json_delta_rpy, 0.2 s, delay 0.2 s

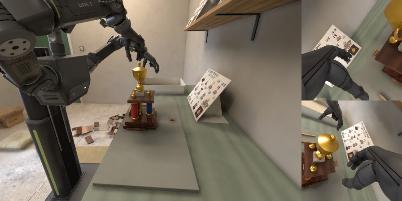R 461 -109 388, 1 1 -100, 71 71 2, 28, tips 12 19 105, 20 59 105, 5 60 106, -8 33 56, -18 33 50. L 504 171 286, 0 0 -100, -94 34 0, 81, tips 13 11 103, 20 -89 104, 5 -89 105, -8 -34 55, -18 -33 50. Base. Camera 567 -709 440, -6 93 -37, 100 6 0

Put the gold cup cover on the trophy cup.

{"right": {"position": {"x": 0.1, "y": -9.2, "z": -1.6}, "grip": 0.36}}
